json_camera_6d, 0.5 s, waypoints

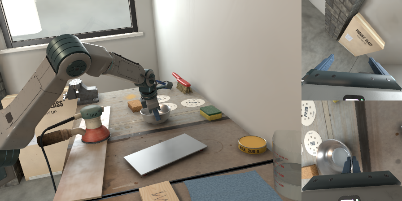R 30 71 1154, 27 76 59, 16 57 -80, 5. L -1009 -126 1634, -6 48 88, 64 -66 40, 110. Camera 496, -11 -94 -33
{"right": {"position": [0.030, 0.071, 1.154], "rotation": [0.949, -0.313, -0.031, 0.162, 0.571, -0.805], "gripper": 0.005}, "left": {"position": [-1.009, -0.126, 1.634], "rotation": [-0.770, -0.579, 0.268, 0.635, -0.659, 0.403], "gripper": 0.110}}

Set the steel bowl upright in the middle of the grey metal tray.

{"right": {"position": [0.027, 0.040, 1.143], "rotation": [0.953, -0.280, -0.115, 0.076, 0.588, -0.805], "gripper": 0.000}, "left": {"position": [-1.009, -0.126, 1.634], "rotation": [-0.770, -0.579, 0.268, 0.635, -0.660, 0.402], "gripper": 0.110}}
